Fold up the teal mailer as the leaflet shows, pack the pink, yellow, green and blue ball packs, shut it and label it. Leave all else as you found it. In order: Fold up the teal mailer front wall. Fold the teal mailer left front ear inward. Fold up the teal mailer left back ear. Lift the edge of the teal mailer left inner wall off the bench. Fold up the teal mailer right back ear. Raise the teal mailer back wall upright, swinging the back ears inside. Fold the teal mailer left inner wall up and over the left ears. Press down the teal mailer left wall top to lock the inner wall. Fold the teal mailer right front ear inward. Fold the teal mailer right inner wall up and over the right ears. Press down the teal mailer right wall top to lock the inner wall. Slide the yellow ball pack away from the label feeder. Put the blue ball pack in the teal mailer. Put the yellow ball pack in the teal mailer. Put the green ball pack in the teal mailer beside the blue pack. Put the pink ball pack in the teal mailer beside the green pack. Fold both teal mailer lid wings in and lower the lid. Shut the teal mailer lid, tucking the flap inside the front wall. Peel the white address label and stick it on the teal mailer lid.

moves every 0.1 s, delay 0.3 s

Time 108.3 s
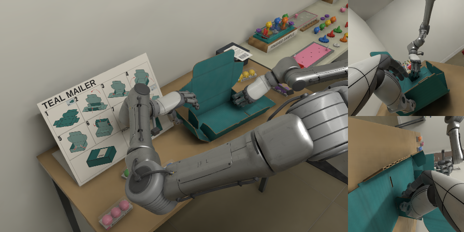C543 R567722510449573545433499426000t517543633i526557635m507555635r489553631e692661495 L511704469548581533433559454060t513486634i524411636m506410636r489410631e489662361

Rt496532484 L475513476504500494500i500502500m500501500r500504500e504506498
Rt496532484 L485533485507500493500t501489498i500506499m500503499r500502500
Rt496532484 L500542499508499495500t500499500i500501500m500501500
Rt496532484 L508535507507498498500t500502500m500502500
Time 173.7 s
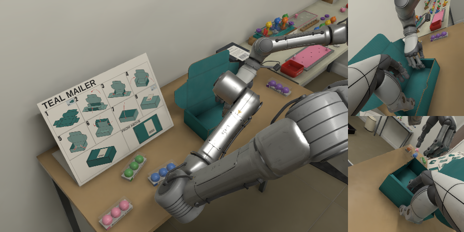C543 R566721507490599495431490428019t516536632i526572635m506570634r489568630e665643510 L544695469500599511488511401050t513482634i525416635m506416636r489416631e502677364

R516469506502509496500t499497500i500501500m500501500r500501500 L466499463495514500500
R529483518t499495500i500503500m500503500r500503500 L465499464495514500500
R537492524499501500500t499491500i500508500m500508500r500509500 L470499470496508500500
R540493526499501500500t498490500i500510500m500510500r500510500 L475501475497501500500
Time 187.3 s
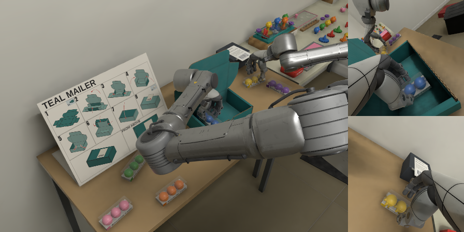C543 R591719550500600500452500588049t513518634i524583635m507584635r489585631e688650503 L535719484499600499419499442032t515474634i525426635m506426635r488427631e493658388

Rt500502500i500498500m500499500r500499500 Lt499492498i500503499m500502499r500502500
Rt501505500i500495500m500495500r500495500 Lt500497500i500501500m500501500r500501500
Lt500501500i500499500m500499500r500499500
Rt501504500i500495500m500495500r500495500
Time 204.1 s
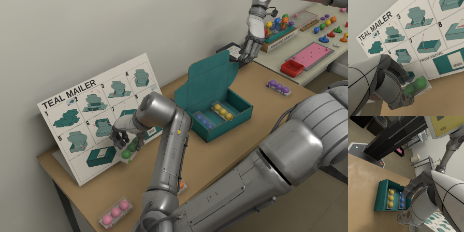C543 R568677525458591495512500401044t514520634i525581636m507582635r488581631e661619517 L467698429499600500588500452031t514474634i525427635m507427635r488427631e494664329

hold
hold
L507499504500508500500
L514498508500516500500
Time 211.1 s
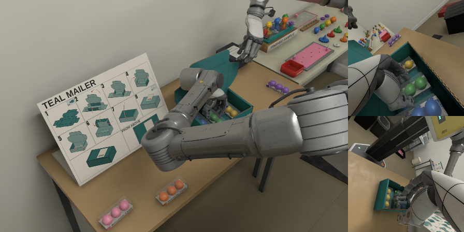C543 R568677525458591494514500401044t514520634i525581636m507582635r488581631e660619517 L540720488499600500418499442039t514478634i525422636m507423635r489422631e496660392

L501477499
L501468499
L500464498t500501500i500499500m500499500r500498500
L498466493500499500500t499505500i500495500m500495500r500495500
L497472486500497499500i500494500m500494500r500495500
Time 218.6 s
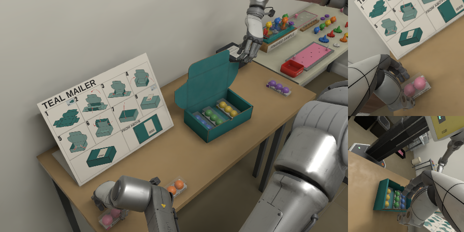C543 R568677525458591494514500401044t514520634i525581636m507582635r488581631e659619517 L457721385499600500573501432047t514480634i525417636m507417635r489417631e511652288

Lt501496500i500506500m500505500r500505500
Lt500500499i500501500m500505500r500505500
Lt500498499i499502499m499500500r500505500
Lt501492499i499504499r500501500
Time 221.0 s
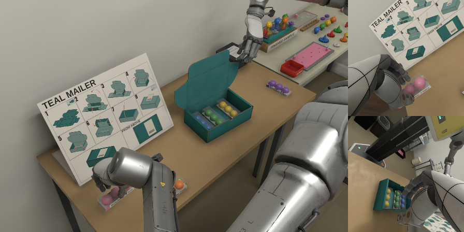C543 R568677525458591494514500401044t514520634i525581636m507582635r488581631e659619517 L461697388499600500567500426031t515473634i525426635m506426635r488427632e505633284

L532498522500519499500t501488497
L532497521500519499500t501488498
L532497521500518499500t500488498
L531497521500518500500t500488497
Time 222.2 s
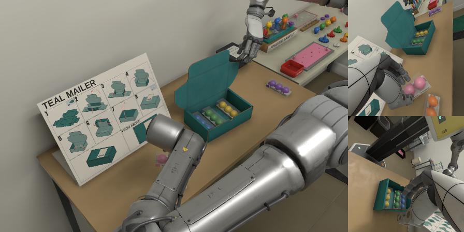C543 R568677525458591494514500401044t514520634i525581636m507582635r488581631e659619517 L502696417499600499488499401031t515473634i525426635m506426635r488427632e488630305

L531497523500518500500t500488497
L527498529500516499500t500488497
L522499535500515499500t500488497
L518500542500513500500t500488497
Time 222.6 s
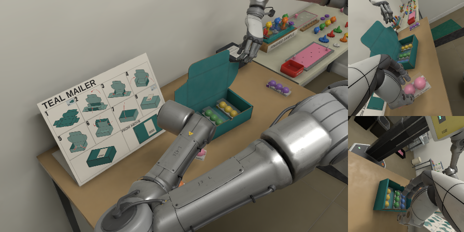C543 R568677525458591494514500401044t514520634i525581636m507582635r488581631e659619517 L515695426499600500461499408031t515473634i525426636m506426635r488426632e483635317

L515500546500511500500t500488498
L514500548500511500500t500488498m499502499
L514500547501511500500t500488498
L514500547501511500500t500488497
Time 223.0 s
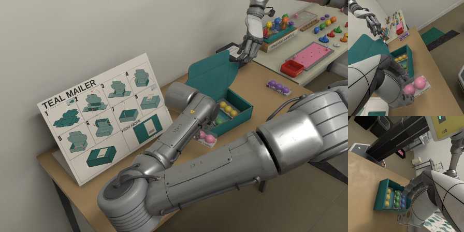C543 R568677525458591494514500401044t514520634i525581636m507582635r488581631e659619517 L524696443499600499442499419031t515473634i525426636m506425635r488426632e479643338

L514500547501510500500t500488497
L514500547501510500500t500488497
L515500546500510500500t500488497
L520502542501508500500t500488497
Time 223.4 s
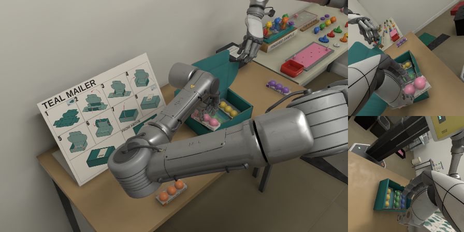C543 R568677525458591494514500401044t514520634i525581636m507582635r488581631e660619517 L531696467499600499427499431031t515473634i525426636m506426635r488426632e481648370

L527504537501505500500t500488497
L534506532501503500500t500488498
L536506527t500488498
L523503514t500488498i499507498
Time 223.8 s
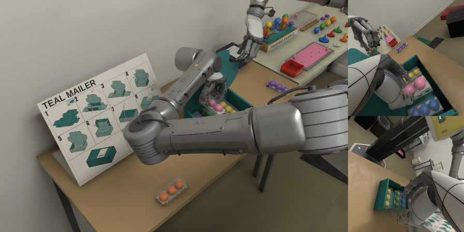C543 R568678525458591494514500401044t514520634i525581636m507582635r488581631e660619517 L538698485500600499420499440031t515473634i525426636m506426635r488426632e486648387

L508500503t500488497
L500500498501499500500t500488497
Lt500488497
L499501498t500488498
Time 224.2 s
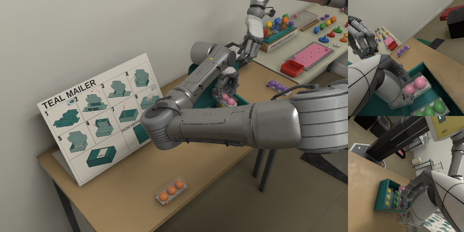C543 R568677525458590494514500401044t514520634i525581636m507582635r488581631e660619517 L550700494499600499419499442031t515473634i525426636m506426635r488427632e495650401

L500514498t500488498
L499528498t500488498
L498533498t500488497
L497531497t500488497
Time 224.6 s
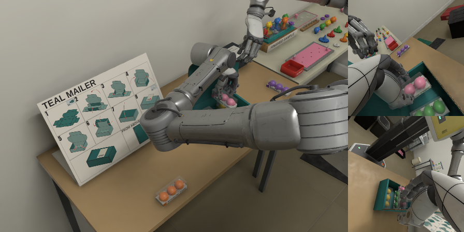C543 R568677525458591494514500401044t514520634i525581636m507582635r488581631e660619517 L549701494499600500419499441031t515473634i525426635m506426635r488427632e495651401

L494518494t500488497
L490506491t500488497
L487499490t500488497
L489498491t500488497
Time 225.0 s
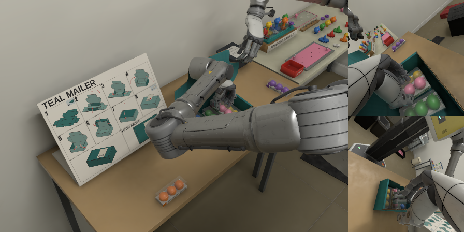C543 R568677525458591494514500401044t514520634i525581636m507582635r488581631e660619517 L548715493500600499419499441031t515473634i525426635m506426635r488427632e498657399

L500499498t500488497
L510500505t500488497
L509504505t500488498
L504507502t500488498
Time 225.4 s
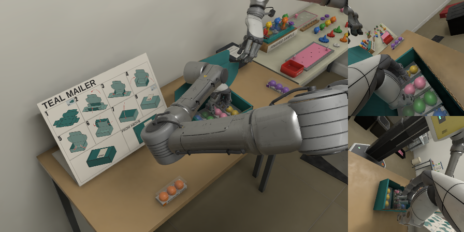C543 R568677525458591494514500401044t514520634i525581636m507582635r488581631e660619517 L544715490499600500419499441031t515473634i525426635m506426635r488427632e496657395

L500509499t500488497
L499509498t500491498i500505499m500501500
L500506498t500497499i500502499r500501500
Lt500501500i500499500m500499500r500499500
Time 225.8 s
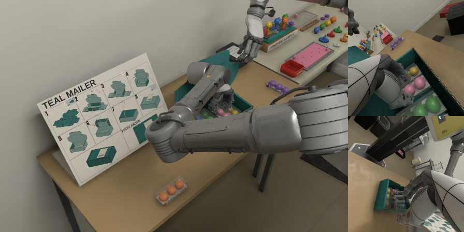C543 R568677525458591494514500401044t514520634i525581636m507582635r488581631e660619517 L547718492499600500419499441031t515473634i525426635m506426635r488427632e498658397

hold
Li500499500m500498500r500498500
Lt500501500i500499500m500497501
Lt500502500i500497500m500495501r500497500
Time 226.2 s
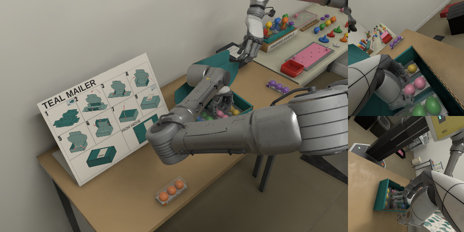C543 R568677525458591494514500401044t514520634i525581636m507582635r488581631e660619517 L547719492500600500419500441034t514476634i525425635m506426634r488426632e498659397

Li500498500m500495501r500498500
Lm500494501
hold
L501500499m500495501
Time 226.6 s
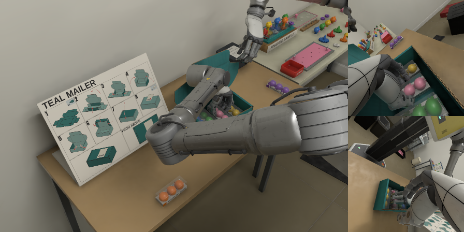C543 R568677525458591494514500401044t514520634i525581636m507582635r488581631e660619517 L546719492500600501419500441037t514477634i525423635m506425634r488423632e498659396

L501490499
L501479499
L501469499m500501500r500498500
L500464498t500502500i500497500m501500500r500496500
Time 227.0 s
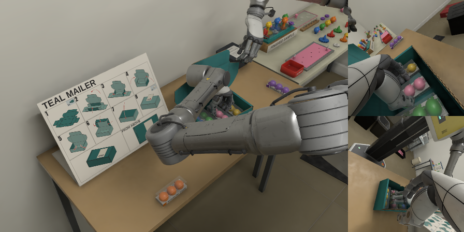C543 R568677525458591494514500401044t514520634i525581636m507582635r488581631e660619517 L546719492500600500419500441040t514477634i525423635m506420635r488423632e498659396

L497465496500501500500i500496500r500496500
L493469494500503500500
L484476488499504500500
L477482482499506500500
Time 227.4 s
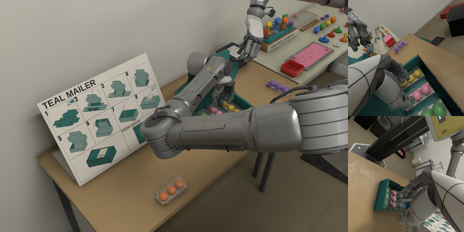C543 R568677525458591494514500401044t514520634i525581636m507582635r488581631e660619517 L547706492499600500419499442042t514478634i525421635m506420635r488420632e495654397

L473485479500507499500
L473486478500508499500
L473486478499508500500
L473486479499507500500
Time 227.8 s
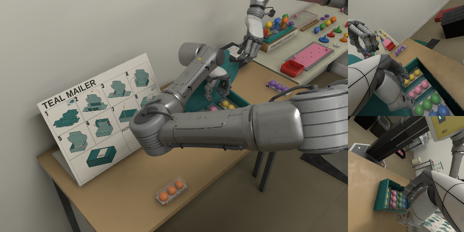C543 R568677525458591494514500401044t514520634i525581636m507582635r488581631e660619517 L539696486499600500415499448044t514479634i525419635m507419635r488418632e489648394

L473485480499507500500
L473486479499507500500
L473486479500507500500
L474487480500508500500
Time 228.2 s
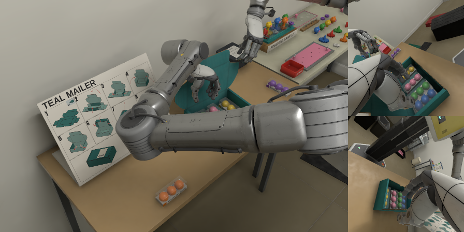C543 R568677525458591494514500401044t514520634i525581636m507582635r488581631e660619517 L527690477499600500409499458044t514479634i525419635m507419635r488418632e482641385

L479488485501509500500
L484489491504509500500
L489491495506510501500
L492492498507511501500
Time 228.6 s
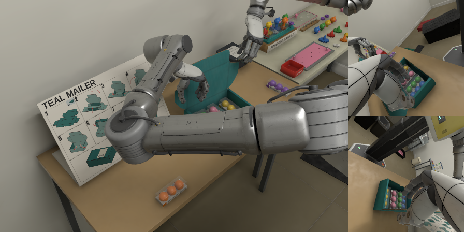C543 R568677525458591494514500401044t514520634i525581636m507582635r488581631e660619517 L514684468499600502404500470044t514479634i525419635m507419635r488418632e477635377

L493492499507510501500
L493493499507510501500
L493493499508511501500
L492492500508511501500
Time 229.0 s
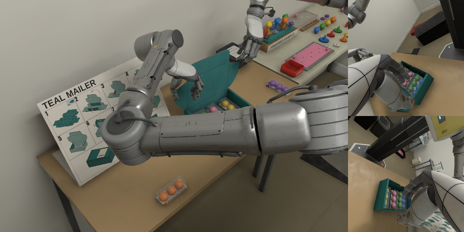C543 R568677525458591494514500401044t514520634i525581636m507582635r488581631e660619517 L510680468500599511401501484044t514479634i525419635m507419635r488418632e477634375

L492492500508510501500
L493492500508510500500
L493493499507511500500
L493493500507511501500
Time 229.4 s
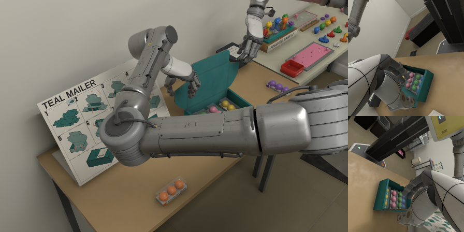C543 R568677525458591494514500401044t514520634i525581636m507582635r488581631e660619517 L506677468501597525400501502044t514479634i525419635m507419635r488418632e476633374

L495497505506512500500
L498502509504512499500
L499504512503512499500
L499504512503513500500
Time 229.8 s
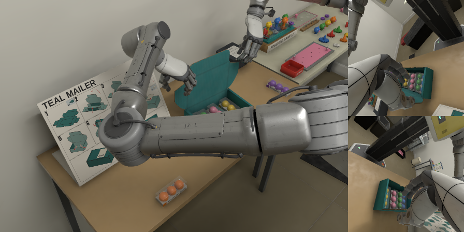C543 R568677525458591494514500401044t514520634i525581636m507582635r488581631e660619517 L503674469505594533401500517044t514479634i525419635m507419635r488418632e476633374

L499504512504513500500
L499503510503511499500
L500501506502507499500
hold
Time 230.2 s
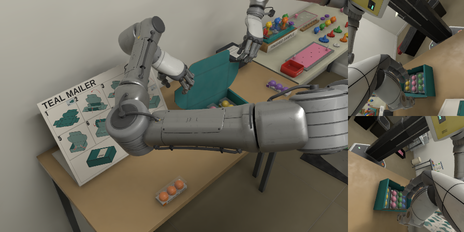C543 R568677525458591494514500401044t514520634i525581636m507582635r488581631e660619517 L502676475514592537407500537044t514479634i525419635m507419635r488418632e478634382

hold
hold
hold
L500499499
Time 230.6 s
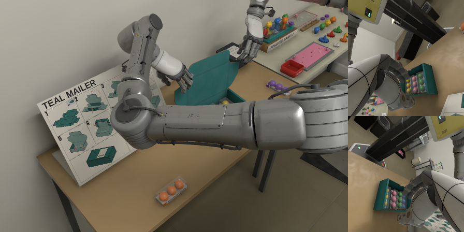C543 R568677525458591494514500401044t514520634i525581636m507582635r488581631e660619517 L502677477519591538410500544044t514479634i525419635m507419635r488418632e480634387

L499499499
hold
hold
hold
Le498491504
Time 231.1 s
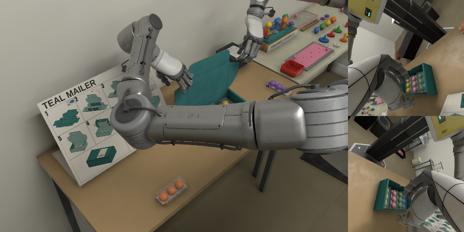C543 R568677525458591494514500401044t514520634i525581636m507582635r488581631e660619517 L502677477518591538410500544044t514479634i525419635m507419635r488418632e480634387

Le494478503
L500499499500500501500e493471504
Le494469505
Le495469506
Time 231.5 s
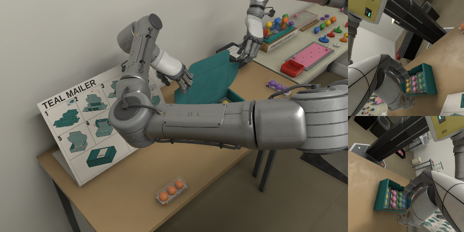C543 R568677525458591494514500401044t514520634i525581636m507582635r488581631e660619517 L502677477518591537410500544044t514479634i525419635m507419635r488418632e479630387

L501498499e497470506
Le500479509
hold
hold
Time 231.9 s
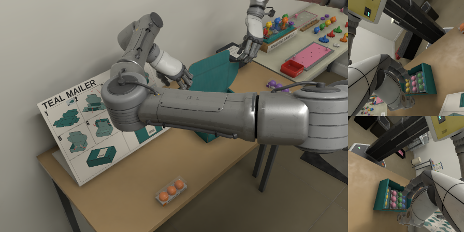C543 R568678525458591494514500401044t514520634i525581636m507582635r488581631e660619517 L502678477518591538410499544044t514479634i525419635m507419635r488418632e476619387

hold
hold
R498506499 L502506502
R495512500 L504512505500500499500
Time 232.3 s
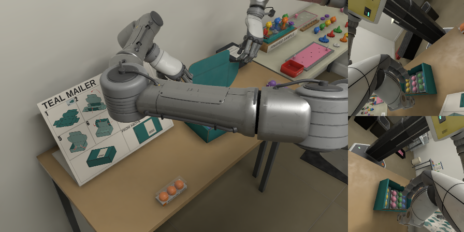C543 R568677525458591494514500401044t514520634i525581636m507582635r488581631e660619517 L502677477518591537410499544044t514479634i525419635m507419635r488418632e476613388

R493515500 L504515507499500499500e507509516
R493515499499500499500 L503515508
R493515499 L504514507499500500500
R494513499 L504513505
